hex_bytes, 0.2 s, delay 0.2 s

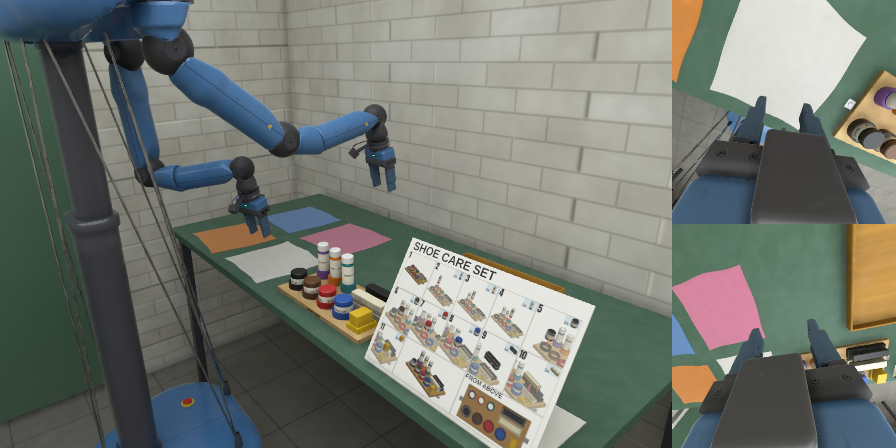R 142 418 1544, 14 98 10, 56 0 -83, 64. L -264 550 1502, 13 97 18, 79 0 -61, 49. Base. Camera 680, -1 33 94, 100 3 0

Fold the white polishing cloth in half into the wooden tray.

72E78783580C7E970458E8347CA8297EA7DB8FE7A0800800800
